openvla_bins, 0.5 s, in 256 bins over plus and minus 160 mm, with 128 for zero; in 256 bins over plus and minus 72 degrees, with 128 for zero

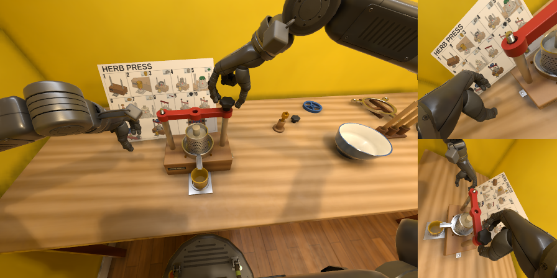R 49 -103 387, 0 66 75, -88 -36 31, 44, tips 15 17 124, 24 76 125, 6 76 125, -10 40 66, -21 39 59. L -235 0 454, -1 65 76, 8 76 -65, 52, tips 15 -13 125, 24 -80 126, 7 -80 125, -10 -40 66, -22 -40 60. Base. Head -5 45. Camera 489, 1 -65 -76

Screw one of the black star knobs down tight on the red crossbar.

128 128 128 128 63 54 118 128 128 128 128 128 128 128 128 128 128 128 128 128 128 128 128 128 128 128 128 128 137 128 128 128 128 128 128 128 128 128 128 128 128 128 128 128 128 128 128 128 128
